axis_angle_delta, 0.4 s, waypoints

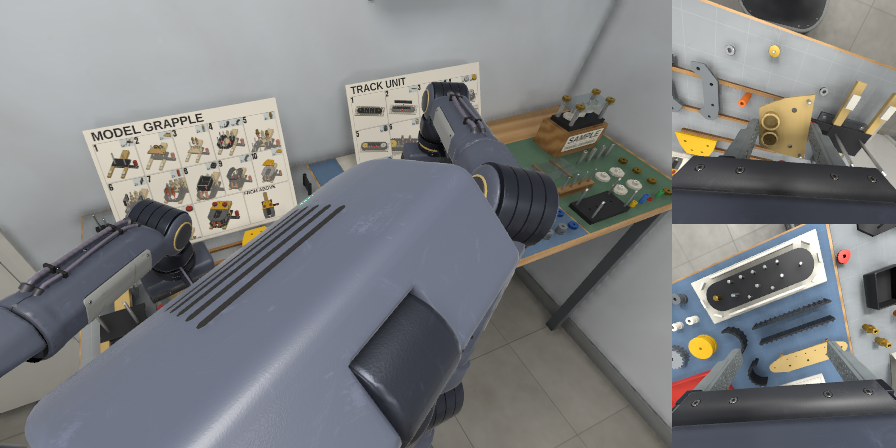R 410 -454 161, 0 0 -100, 34 94 0, 110. L 400 80 115, 14 1 -99, -12 99 -1, 63. Base. Camera -67 44 749, 59 -34 -73, -47 -88 4

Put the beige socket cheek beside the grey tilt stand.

right position: 0.0 0.0 0.0; rotation: -0.06 -0.35 0.94 0.5
left position: 2.4 6.6 5.0; rotation: -0.04 0.10 0.99 38.9; gripper: 5.3
